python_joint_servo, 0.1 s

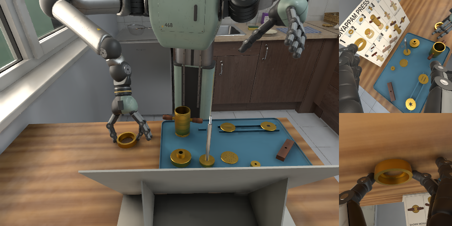R joints 98 31 -119 115 -45 -27 56, 544 -68 21, 43 22 -88, -36 93 6, 62, tips 0 -45 145, 23 78 145, 0 36 146, -23 78 145. L joints 46 126 -29 142 -31 16 -172, 438 328 338, 67 -34 -66, -63 -74 -26, 126, tips 0 76 145, 23 -74 147, 0 -74 147, -23 -74 147. Torso joints 741. Base. Camera 1038 292 505, -78 -31 -55, -35 94 -3
right.servo_j([1.706, 0.544, -2.082, 2.001, -0.792, -0.470, 0.971])
right.gripper.move(0.062)
right.move_thumb(0.000, -0.045, 0.145)
right.move_index(0.023, 0.078, 0.145)
right.move_middle(0.000, 0.036, 0.146)
right.move_ring(-0.023, 0.078, 0.145)
left.servo_j([0.795, 2.194, -0.512, 2.485, -0.533, 0.287, -3.009])
left.gripper.move(0.126)
left.move_thumb(0.000, 0.076, 0.145)
left.move_index(0.023, -0.074, 0.147)
left.move_middle(0.000, -0.074, 0.147)
left.move_ring(-0.023, -0.074, 0.147)
torso.move(0.741)
base.move(0.000, 0.000, 0.000)

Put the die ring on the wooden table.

right.servo_j([1.701, 0.548, -2.083, 1.997, -0.784, -0.465, 0.964])
right.move_thumb(0.000, -0.046, 0.145)
right.move_index(0.023, 0.077, 0.145)
right.move_middle(0.000, 0.037, 0.146)
right.move_ring(-0.023, 0.077, 0.145)
left.servo_j([0.793, 2.193, -0.509, 2.484, -0.534, 0.287, -3.008])
base.move(0.000, 0.000, -0.001)
